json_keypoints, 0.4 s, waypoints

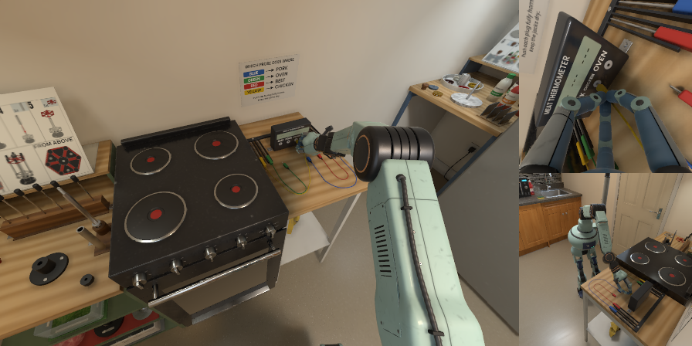R 788 -52 50, 77 23 -59, -56 -17 -81, 1, tips 0 -6 146, 8 5 146, -9 5 146. Base. Camera 52 203 668, 68 -6 -73, -9 -100 0
{"arm": {"points": [695.0, -79.6, 121.1, 793.9, -50.4, 58.7, 782.0, -54.0, 41.8], "thumb": [0.0, -6.5, 146.0], "index": [7.9, 4.6, 146.5], "middle": [-8.7, 4.7, 146.3]}, "base": [0.0, 0.0, 0.000]}

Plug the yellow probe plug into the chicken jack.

{"arm": {"points": [706.3, -75.8, 124.9, 807.0, -46.0, 65.2, 791.4, -50.8, 43.0], "thumb": [0.0, 4.9, 139.2], "index": [-10.5, -6.1, 134.4], "middle": [9.7, -5.4, 135.0]}, "base": [-0.3, -0.1, 0.000]}
